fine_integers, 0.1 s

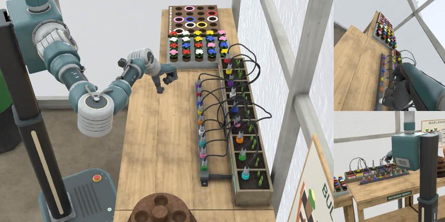R 414 -234 219, 17 -18 -97, 76 65 1, 14, tips 17 26 106, 17 68 107, 6 43 74, -10 40 66, -21 39 59. Base. Camera -40 -1353 1192, 28 69 -67, 92 -40 -3
41432,-23389,21912,12159,26355,-1411,1412,1719,2642,10647,1743,6794,10745,644,4314,7432,-966,4030,6649,-2138,3899,5921,0,0,0

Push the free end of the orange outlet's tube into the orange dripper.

done
